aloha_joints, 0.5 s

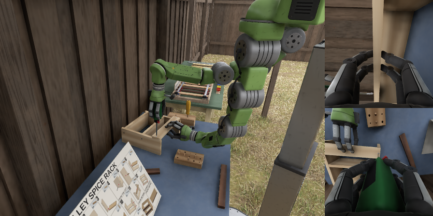R joints -43 43 20 37 139 121 72, 516 211 249, 2 3 -100, -33 94 2, 17, tips 20 -16 145, 18 18 145, -18 18 146, -18 -18 145. L joints -39 3 1 48 -97 -72 155, 539 80 104, 98 22 1, 1 0 -100, 8, tips 18 8 145, 18 -15 147, -18 -15 146, -18 8 144. Torso joints 847. Base. Camera -171 979 790, 58 -69 -43, -75 -66 3
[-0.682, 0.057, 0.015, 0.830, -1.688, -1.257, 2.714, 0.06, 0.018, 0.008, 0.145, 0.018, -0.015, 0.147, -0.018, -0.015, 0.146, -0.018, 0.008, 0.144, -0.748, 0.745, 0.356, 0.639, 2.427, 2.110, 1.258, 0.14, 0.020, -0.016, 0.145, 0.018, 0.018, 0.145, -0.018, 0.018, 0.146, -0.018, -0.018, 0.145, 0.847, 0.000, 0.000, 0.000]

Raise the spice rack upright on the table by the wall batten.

[-0.682, 0.067, 0.007, 0.813, -1.687, -1.253, 2.723, 0.00, 0.018, -0.022, 0.125, 0.018, 0.032, 0.113, -0.018, 0.032, 0.111, -0.018, -0.030, 0.116, -0.747, 0.742, 0.386, 0.641, 2.402, 2.153, 1.238, 0.02, 0.019, 0.012, 0.129, 0.018, -0.023, 0.120, -0.018, -0.024, 0.120, -0.018, 0.023, 0.120, 0.847, 0.000, 0.000, 0.000]
